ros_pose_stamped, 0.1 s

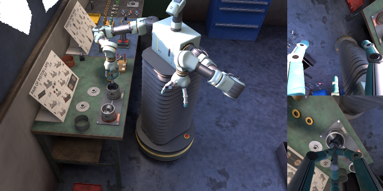R 429 -133 187, 1 -2 -100, 31 95 -1, 10, tips 0 -13 146, 10 6 146, -12 7 146. L 305 368 385, 0 0 -100, 72 -70 0, 142, tips 0 82 147, 71 -41 147, -71 -41 147. Base. Camera 1019 1019 1390, -41 -54 -73, -81 58 2
right_pose: {position: {x: 0.4295, y: -0.1334, z: 0.1869}, orientation: {x: 0.159, y: 0.987, z: -0.007, w: 0.007}}
right_gripper: {position: 0.0100}
right_thumb: {thumb_x: 0.0000, thumb_y: -0.0132, thumb_z: 0.1461}
right_index: {index_x: 0.0102, index_y: 0.0060, index_z: 0.1458}
right_middle: {middle_x: -0.0120, middle_y: 0.0070, middle_z: 0.1460}
left_pose: {position: {x: 0.3047, y: 0.3684, z: 0.3847}, orientation: {x: 0.921, y: 0.389, z: 0.000, w: 0.000}}
left_gripper: {position: 0.1421}
left_thumb: {thumb_x: 0.0000, thumb_y: 0.0820, thumb_z: 0.1466}
left_index: {index_x: 0.0711, index_y: -0.0410, index_z: 0.1465}
left_middle: {middle_x: -0.0711, middle_y: -0.0410, middle_z: 0.1465}
base: {forward: 0.0000, left: 0.0000, turn_left: 0.000}

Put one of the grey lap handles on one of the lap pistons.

right_pose: {position: {x: 0.4293, y: -0.1329, z: 0.1822}, orientation: {x: 0.158, y: 0.987, z: -0.007, w: 0.007}}
right_gripper: {position: 0.0204}
right_thumb: {thumb_x: -0.0010, thumb_y: 0.0118, thumb_z: 0.1301}
right_index: {index_x: -0.0186, index_y: -0.0106, index_z: 0.1219}
right_middle: {middle_x: 0.0171, middle_y: -0.0133, middle_z: 0.1210}
left_pose: {position: {x: 0.3047, y: 0.3684, z: 0.3847}, orientation: {x: 0.921, y: 0.389, z: 0.000, w: -0.001}}
base: {forward: 0.0000, left: -0.0003, turn_left: 0.000}
